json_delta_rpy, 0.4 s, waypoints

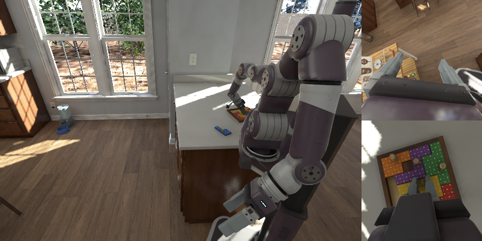R 218 -669 39, -47 -35 -81, -61 80 1, 22. L 103 484 308, 57 37 -73, 8 -91 -40, 94. Base. Camera 90 803 769, 37 -77 -51, -90 -44 1

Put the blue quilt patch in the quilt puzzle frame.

{"right": {"position": {"x": 2.6, "y": 10.8, "z": 39.7}, "rotation": {"roll": -0.1, "pitch": -0.1, "yaw": 4.9}}, "left": {"rotation": {"roll": -0.1, "pitch": 0.0, "yaw": 0.0}}, "base": {"forward": 0.1, "left": 0.0, "turn_left": 0.0}}
